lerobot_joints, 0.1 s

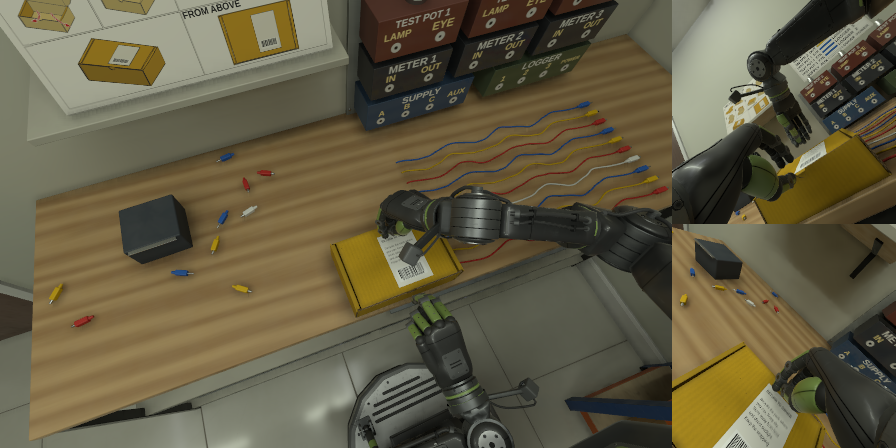R joints 57 24 -64 107 35 -83 56, 493 -9 908, -2 9 -100, 97 26 0, 0, tips 14 56 119, 25 51 123, 3 51 124, -12 51 121, -28 53 109. L joints 16 19 -88 121 104 92 -102, 342 -2 893, 82 1 -58, -58 0 -82, 12, tips 15 -33 125, 24 -60 126, 6 -61 126, -10 -40 66, -21 -39 59. Torso joints 416. Base. Camera 275 190 1539, 40 -15 -90, -38 -93 -1
{"right_j1.pos": 57.1, "right_j2.pos": 23.6, "right_j3.pos": -63.9, "right_j4.pos": 106.7, "right_j5.pos": 35.4, "right_j6.pos": -82.7, "right_j7.pos": 55.7, "right_grip.pos": 0, "right_thumb_x.pos": 14.4, "right_thumb_y.pos": 56.4, "right_thumb_z.pos": 119.0, "right_index_x.pos": 25.4, "right_index_y.pos": 51.2, "right_index_z.pos": 123.3, "right_middle_x.pos": 2.9, "right_middle_y.pos": 50.6, "right_middle_z.pos": 124.3, "right_ring_x.pos": -12.3, "right_ring_y.pos": 51.0, "right_ring_z.pos": 121.4, "right_little_x.pos": -27.7, "right_little_y.pos": 53.3, "right_little_z.pos": 109.2, "left_j1.pos": 15.7, "left_j2.pos": 18.7, "left_j3.pos": -88.1, "left_j4.pos": 120.6, "left_j5.pos": 104.3, "left_j6.pos": 91.6, "left_j7.pos": -102.1, "left_grip.pos": 13, "left_thumb_x.pos": 14.8, "left_thumb_y.pos": -33.2, "left_thumb_z.pos": 124.6, "left_index_x.pos": 23.8, "left_index_y.pos": -60.4, "left_index_z.pos": 125.8, "left_middle_x.pos": 6.1, "left_middle_y.pos": -60.6, "left_middle_z.pos": 125.5, "left_ring_x.pos": -9.7, "left_ring_y.pos": -40.2, "left_ring_z.pos": 66.0, "left_little_x.pos": -21.5, "left_little_y.pos": -39.1, "left_little_z.pos": 59.1, "t1.pos": 415.7, "forward.pos": 0.0, "left.pos": 0.0, "turn_left.pos": 0.0}

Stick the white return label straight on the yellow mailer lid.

{"right_j1.pos": 57.1, "right_j2.pos": 23.5, "right_j3.pos": -63.9, "right_j4.pos": 106.7, "right_j5.pos": 35.4, "right_j6.pos": -82.7, "right_j7.pos": 55.7, "right_grip.pos": 0, "right_thumb_x.pos": 9.8, "right_thumb_y.pos": 43.4, "right_thumb_z.pos": 123.3, "right_index_x.pos": 25.8, "right_index_y.pos": 52.7, "right_index_z.pos": 123.6, "right_middle_x.pos": 2.8, "right_middle_y.pos": 52.3, "right_middle_z.pos": 124.8, "right_ring_x.pos": -12.3, "right_ring_y.pos": 51.2, "right_ring_z.pos": 121.5, "right_little_x.pos": -27.6, "right_little_y.pos": 53.2, "right_little_z.pos": 109.3, "left_j1.pos": 16.4, "left_j2.pos": 20.8, "left_j3.pos": -87.2, "left_j4.pos": 122.5, "left_j5.pos": 105.9, "left_j6.pos": 90.6, "left_j7.pos": -101.9, "left_grip.pos": 12, "left_thumb_x.pos": 15.0, "left_thumb_y.pos": -33.7, "left_thumb_z.pos": 124.4, "left_index_x.pos": 23.9, "left_index_y.pos": -60.5, "left_index_z.pos": 125.8, "left_middle_x.pos": 6.0, "left_middle_y.pos": -60.0, "left_middle_z.pos": 125.7, "left_ring_x.pos": -9.7, "left_ring_y.pos": -40.4, "left_ring_z.pos": 66.1, "left_little_x.pos": -21.4, "left_little_y.pos": -39.2, "left_little_z.pos": 58.8, "t1.pos": 415.7, "forward.pos": 0.0, "left.pos": -0.1, "turn_left.pos": 0.0}
